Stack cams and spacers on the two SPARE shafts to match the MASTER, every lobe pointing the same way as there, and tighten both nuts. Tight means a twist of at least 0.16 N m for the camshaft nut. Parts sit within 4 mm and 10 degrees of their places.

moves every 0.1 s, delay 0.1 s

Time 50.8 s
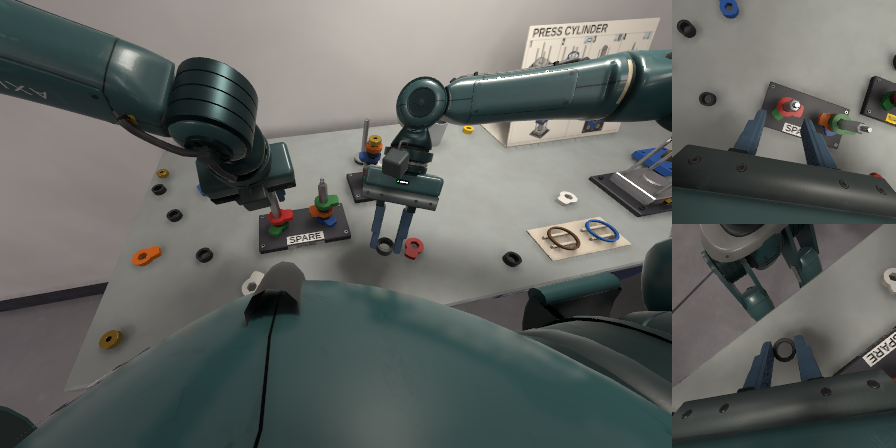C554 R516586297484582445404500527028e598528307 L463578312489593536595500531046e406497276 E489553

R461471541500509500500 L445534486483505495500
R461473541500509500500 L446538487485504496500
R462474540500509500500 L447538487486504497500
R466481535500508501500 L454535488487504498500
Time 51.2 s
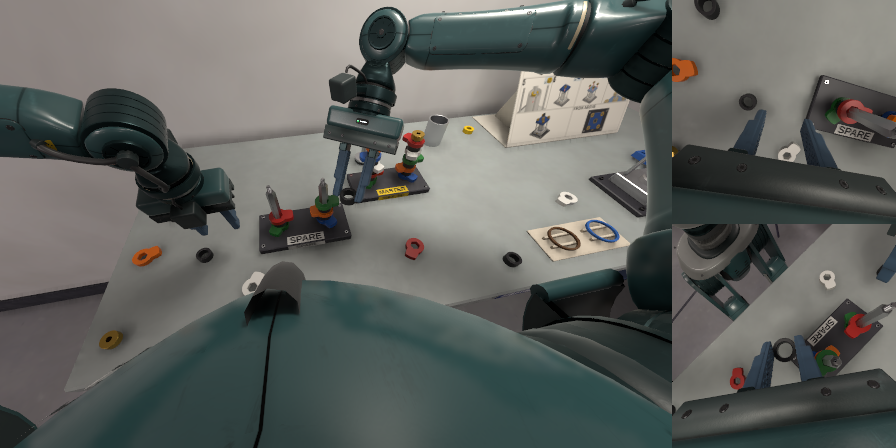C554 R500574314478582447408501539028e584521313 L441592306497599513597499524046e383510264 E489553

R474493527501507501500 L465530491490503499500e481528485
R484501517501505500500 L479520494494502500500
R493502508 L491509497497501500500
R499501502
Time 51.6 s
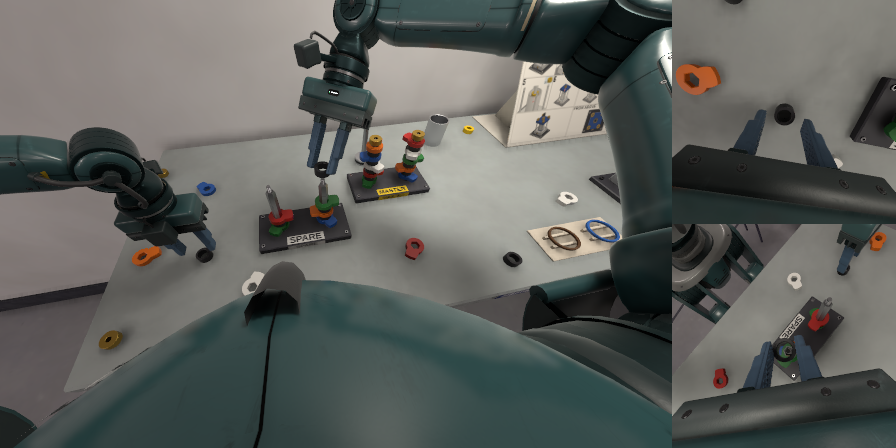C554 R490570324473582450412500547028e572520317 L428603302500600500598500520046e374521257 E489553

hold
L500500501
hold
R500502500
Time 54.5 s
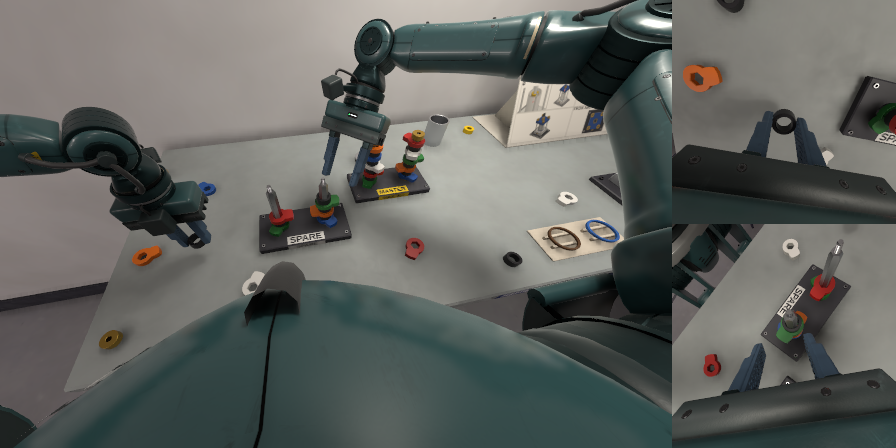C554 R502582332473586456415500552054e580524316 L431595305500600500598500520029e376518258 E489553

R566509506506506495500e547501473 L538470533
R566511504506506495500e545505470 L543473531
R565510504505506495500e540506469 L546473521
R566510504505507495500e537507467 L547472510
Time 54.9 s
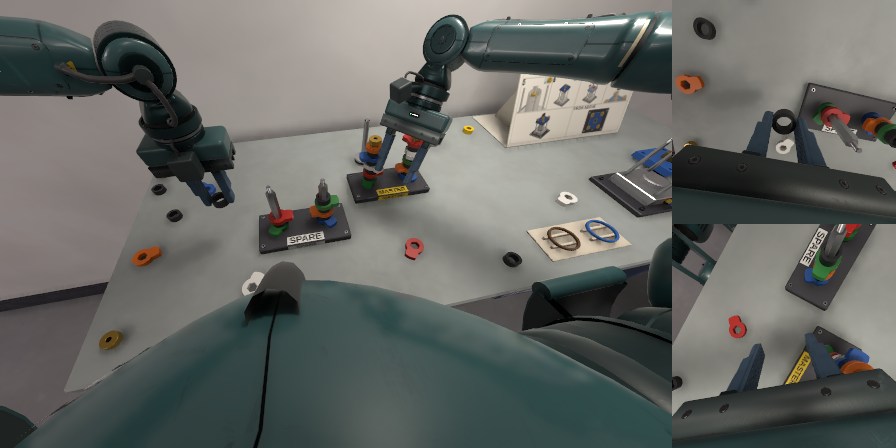C554 R530584336474591467420499560054e600524304 L446580318499600499598501520029e389510271 E489553

R566511505505506495500 L543477501501500499500
R566511505505506495500 L533489497
R566511505505506495500 L520498498
R567511505505507494500 L509500499
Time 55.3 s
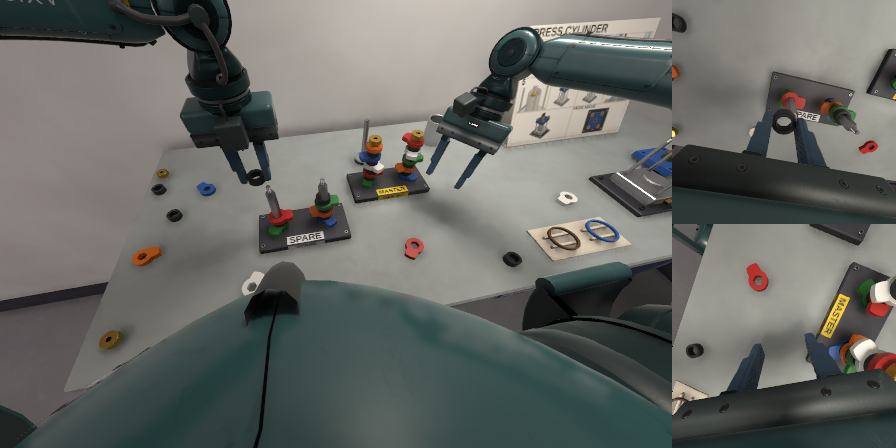C554 R558588338478595476427500568054e615528290 L464571320500600500598500520029e402505279 E489553

R566511506505507494500
R566511506505506494500
R567511506505506494500 L499501500
R567510506505506494500
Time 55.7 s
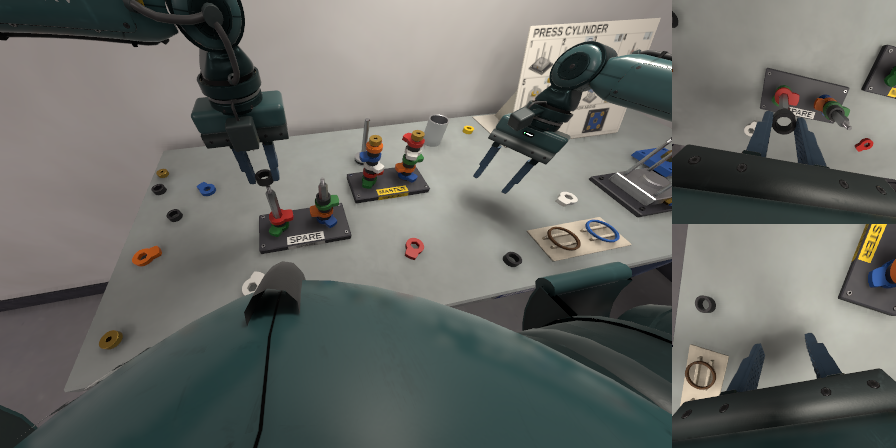C554 R588593340483598486434500575054e623534277 L466571319500600500598500520029e404504279 E489553

R568510506505507494500
R568511507504507494500
R567511507504507493500
R566510507504506493500e499499501
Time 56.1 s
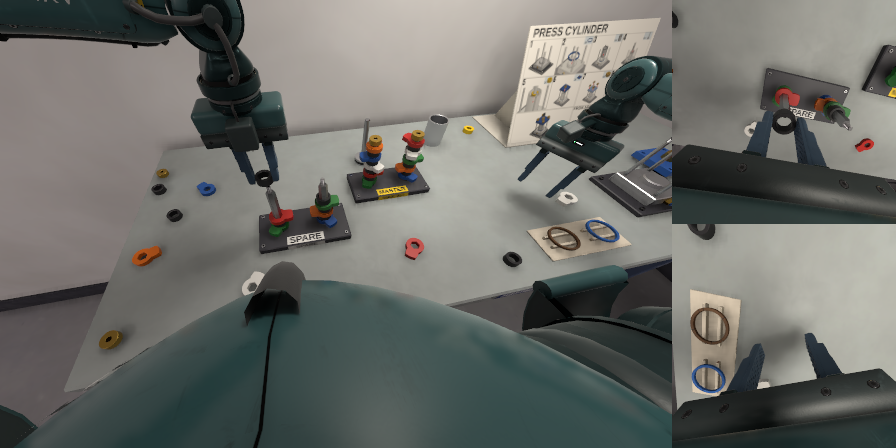C554 R617597343490599493441500581054e626538271 L466572319500600500598500520029e403505280 E489553

R559511506504505494500e497498504
R545512505504505495500e497498506
R528510504e497499505
R512504503501501498500
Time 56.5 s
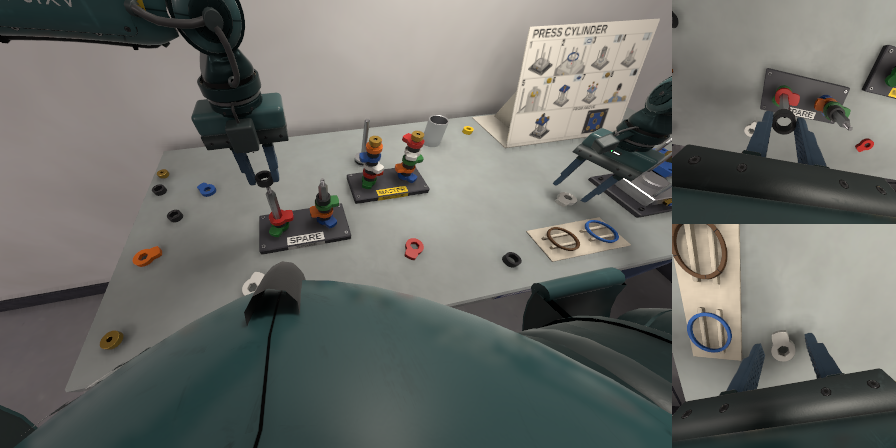C554 R642603344498600499448500586054e625538272 L466572319500600500598500520029e403505280 E489553

hold
hold
hold
hold
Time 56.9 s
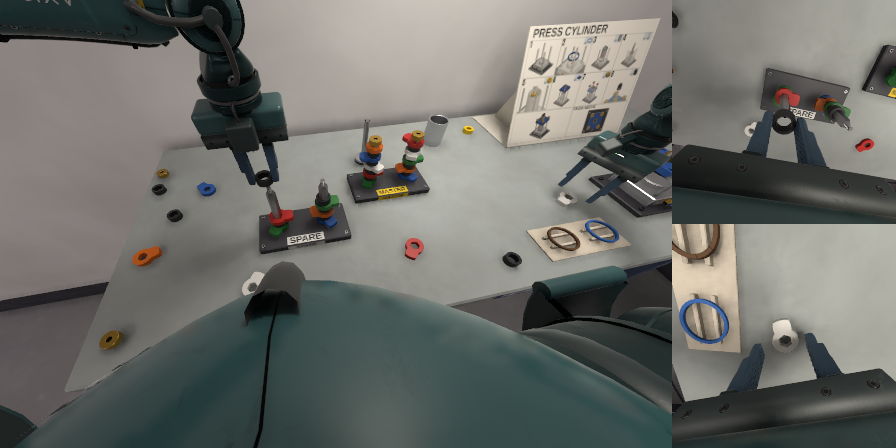C554 R645604345500600500449500586054e625538273 L466572319500600500598500520029e403505280 E489553

L501511500
L501521500
L501523501
R500501501 L500520501
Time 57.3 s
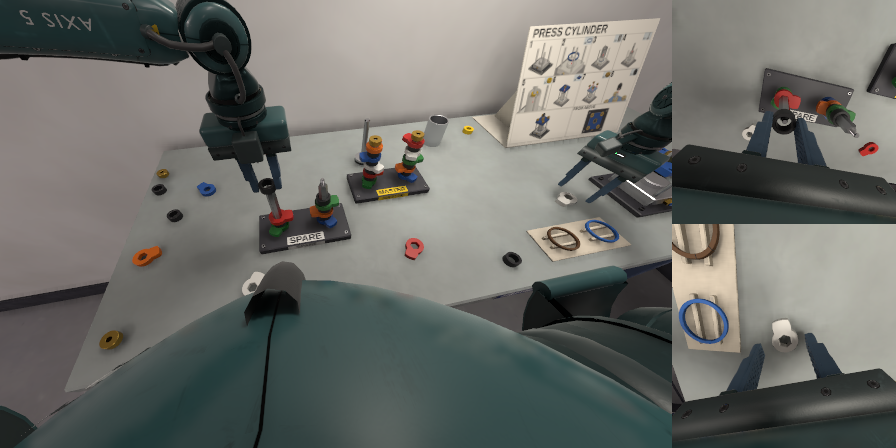C554 R645604345500600500449500586054e625538273 L467577319500600500598500520029e404507281 E489553

R502506501 L500523500
R503511502 L499529500e502508505
R502513502 L500530501e503510506
R501512502 L500527501500500500500e502511506
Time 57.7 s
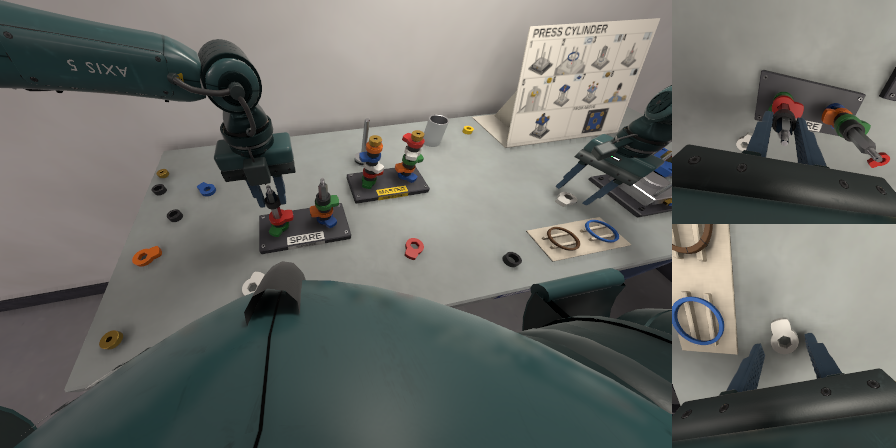C554 R646607346500600500449500586054e625538274 L467588319500600500598500520029e404510283 E489553

R501509501 L499520501
R500506500 L499512501
L499506500
hold
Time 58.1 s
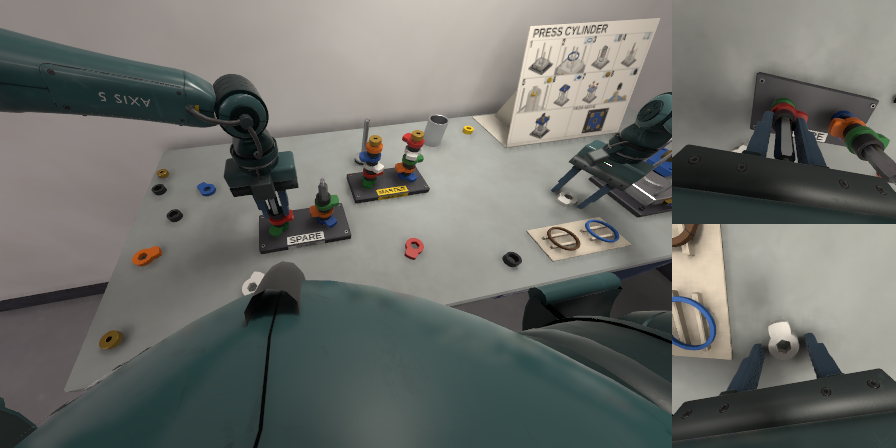C554 R646610346500600500449500586054e624538276 L467595320500600500598500520029e405514285 E489553

hold
L500500500
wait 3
R500500500500500500460 L500500500500500500517
R500501500500500500460
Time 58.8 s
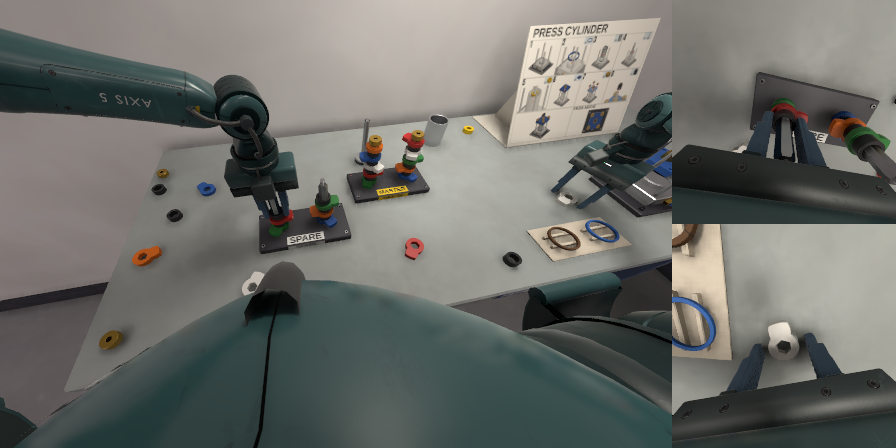C554 R646610346500600500449500586054e624538276 L467595319500600500598500520029e405514285 E489553

R500501500500500500460
R500500500500500500460
L500500500
hold
R496496500500498500500 L500493500
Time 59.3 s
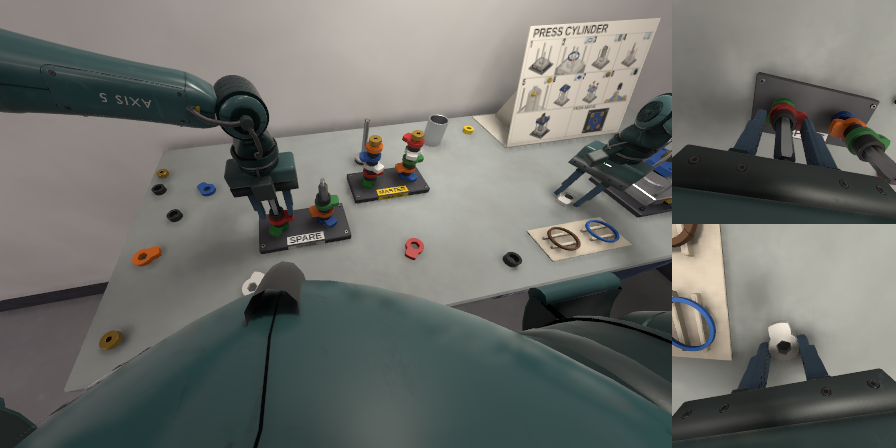C554 R646610346500600500449500586036e624538276 L467595319500600500598500520046e405514285 E489553

R486485498500494500500 L500477500500498500500
R473476496501489500500 L499458500500496500500
R456477493500486500500 L498443500500495500500
R444481492500484500500 L490444501500495500500
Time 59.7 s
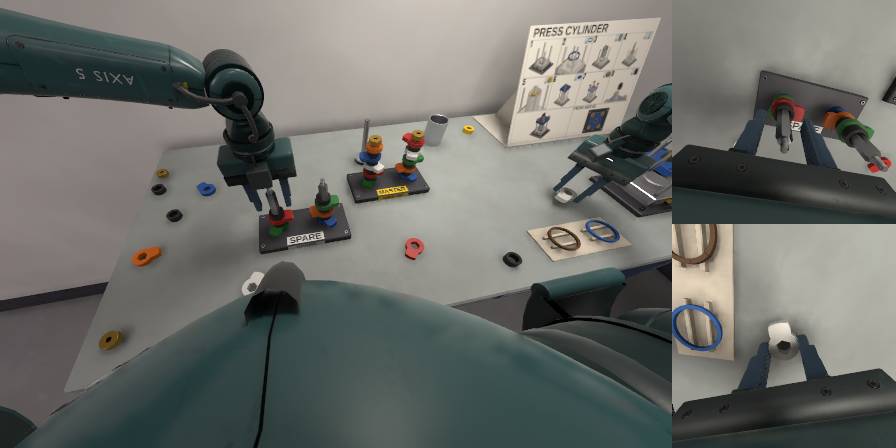C554 R640605345500600501442500581036e626538271 L467586319500600500597500523046e404510283 E489553

R440483492500484500500 L472461504500493500500
R439484491499484500500 L454485507499492500500
R438485491499483500500 L445511509499492500500e470509481
R437485491499483500500 L442529509500493500500
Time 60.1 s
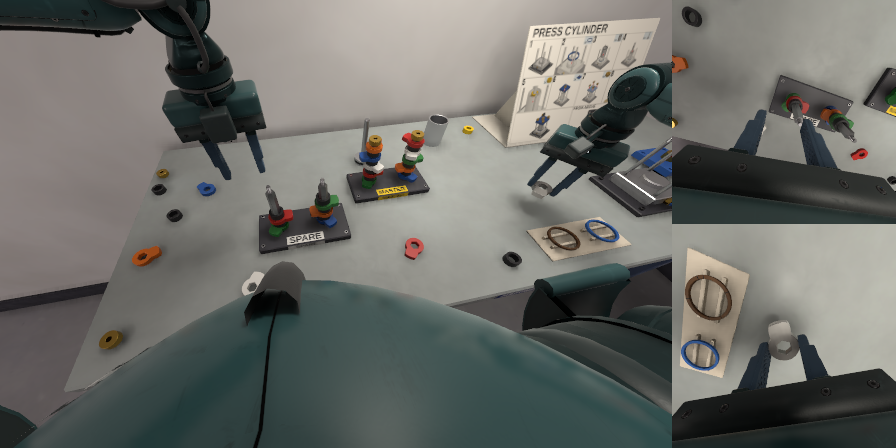C554 R615597342501600501424500565036e627539267 L456569321500600500595500532046e397505275 E489553

R437485492499484501500 L443536509500494501500
R438485492499484501500 L442536508500494501500
R438486492500483501500e490486522 L442535509500494500500
R438486491500483500500e488481525 L442535509500493500500
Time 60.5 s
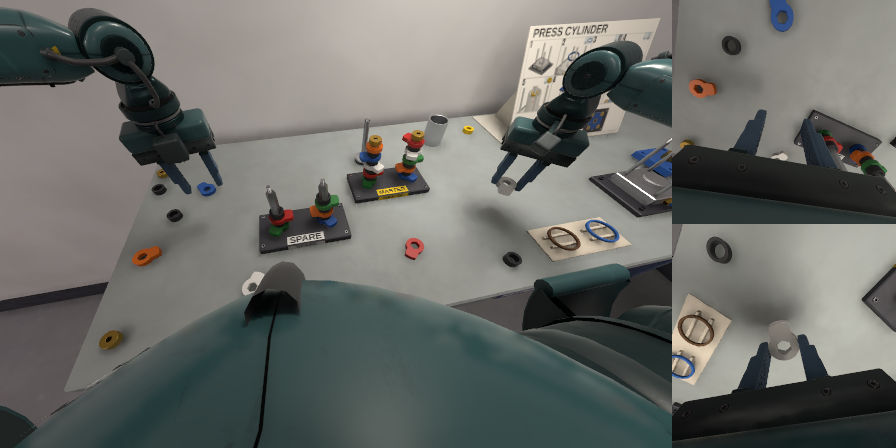C554 R588590338500600500410500545036e625537272 L431583325500600500591500541046e384513267 E489553

R438484491500484500500 L444535508500493501500
R438485491499484500500 L449533507500494501500
R438485492499484501500 L461528506501496501500
R438485492499484501500e469476535 L474521504501497501500
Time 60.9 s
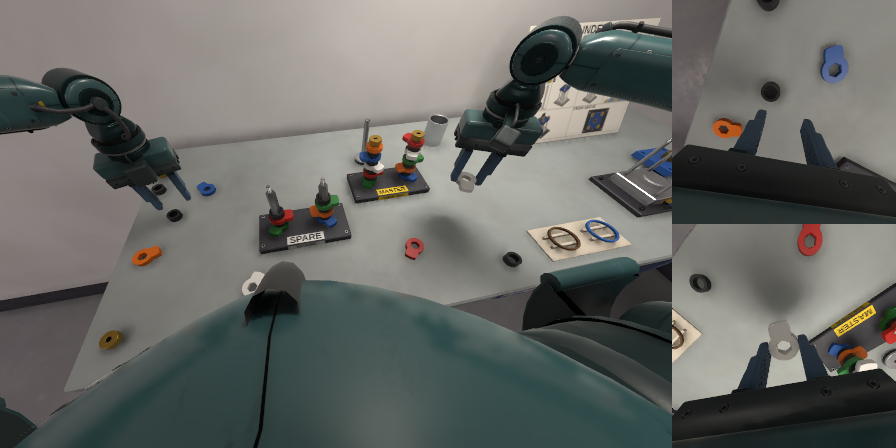C554 R561584334501600501402501521036e618528285 L407598328500600499587500550046e377523262 E489553

R438485492500483500500 L488511502
R439484492500483500500
R439484492500484501500 L500500500500500500500
R438485492500484501500e453481528
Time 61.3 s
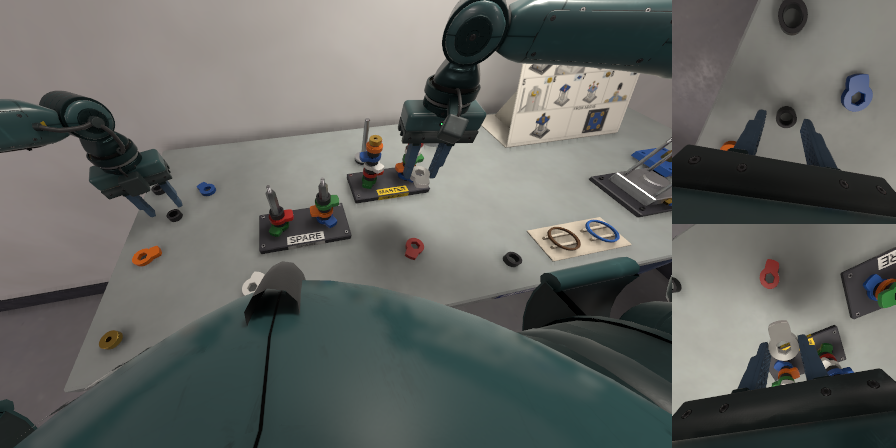C554 R534577330501600500400501496036e603519300 L400603330500600500585500552046e376526262 E489553

R438485492500484501500e449482525
R438484492500484501500e447485521
R439485492500484500500e445488517
R438485492500483500500e443490513 L501499500
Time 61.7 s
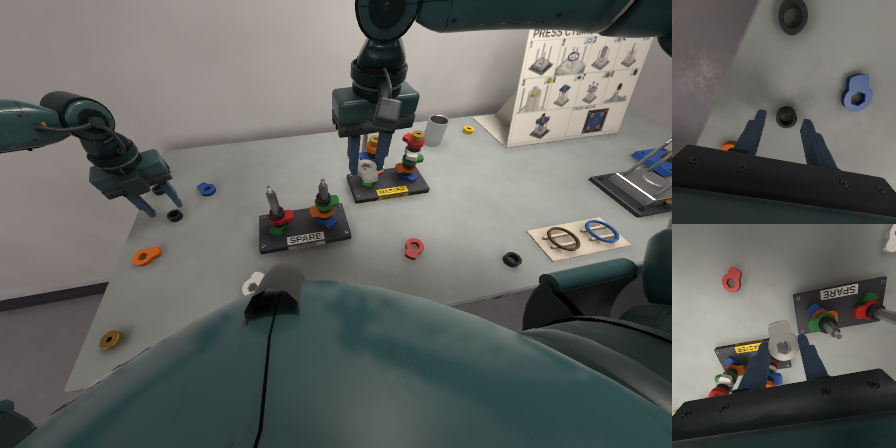C554 R507570326500600500404500472036e581511311 L400603330500600500585500553046e376526262 E489553

R438485492500483501500e442492509 Le501496501
R440488492500483501500e443495505
R442498493500483501500e443501502
R451510494500484501500
